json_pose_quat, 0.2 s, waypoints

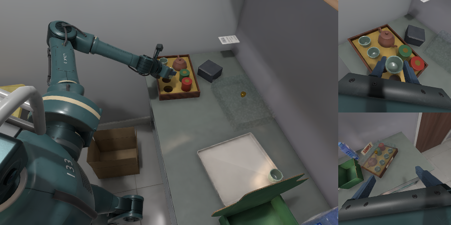R 455 -351 934, 77 2 -63, 3 -100 1, 110. L 298 689 772, 47 61 -64, 79 -61 0, 46. Base. Camera 333 -112 1479, -2 61 -79, 100 7 2
{"right": {"position": [0.455, -0.351, 0.934], "rotation": [0.003, -0.903, -0.015, -0.428], "gripper": 0.110}, "left": {"position": [0.298, 0.689, 0.772], "rotation": [0.185, -0.813, -0.402, -0.379], "gripper": 0.046}, "base": [0.000, 0.000, 0.000]}

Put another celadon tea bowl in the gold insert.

{"left": {"position": [0.283, 0.712, 0.758], "rotation": [0.196, -0.800, -0.427, -0.373], "gripper": 0.041}}
